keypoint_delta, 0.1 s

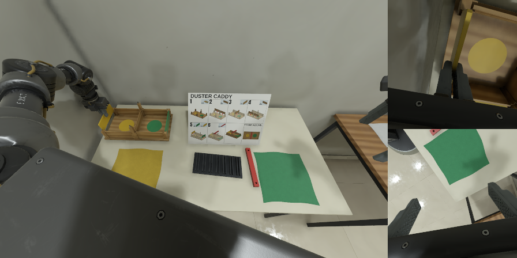R 465 314 195, 0 100 0, 35 0 94, 110. L -523 641 554, 0 100 0, 100 0 -3, 5. Head 20 55. Camera 754, 0 82 58, 100 0 0

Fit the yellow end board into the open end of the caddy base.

R500500500 L500503500494501500504501500
